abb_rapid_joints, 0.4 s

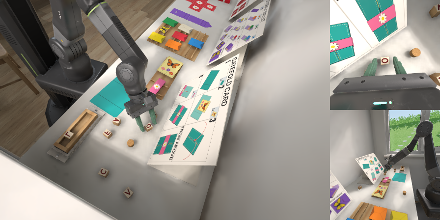R joints 19 27 101 -26 24 40, 535 -263 28, 42 -33 -85, -61 -79 0, 46. Torso joints 227. Base. Camera 585 -544 622, 0 53 -85, 96 25 15
MoveAbsJ [18.5,26.6,100.8,-25.8,23.9,40.4], vmax, fine, tool0;
g_MoveTo 45.8;
Set_torso [226.6];
Set_base [0.0,0.0,0.0];

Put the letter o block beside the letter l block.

MoveAbsJ [18.6,26.6,100.5,-25.4,24.3,39.9], vmax, fine, tool0;
g_MoveTo 11.8;
